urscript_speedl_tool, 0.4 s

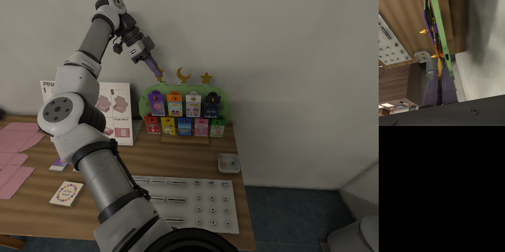R -116 279 577, 50 87 -3, 6 0 100, 4. Base. Camera 1402, 0 69 72, 100 0 0

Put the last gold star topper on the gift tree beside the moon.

speedl(in_tool([-0.004, 0.020, 0.010, 0.00, 0.00, 0.00]), a=5)
rq_move(255)
set_base([0.000, 0.000, 0.000])
